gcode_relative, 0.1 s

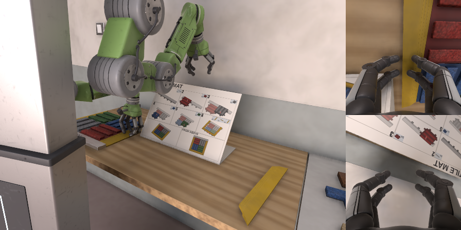R 538 -321 1120, 54 -14 -83, -3 98 -19, 54, tips 18 -35 147, 18 35 147, -18 35 146, -18 -35 147. L 443 -24 805, 2 7 -100, 35 94 7, 23, tips 19 24 145, 18 -15 143, -18 -15 144, -18 16 144. Base. Camera -478 -439 1227, 93 21 -31, 24 -97 6

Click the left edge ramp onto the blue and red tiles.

T1 G91 G1 X-0.4 Y-0.4 Z0.1 A0.0 B0.0 C0.0 S54.1
T2 G91 G1 X-0.6 Y-1.3 Z5.3 A0.0 B0.0 C0.0 S43.4
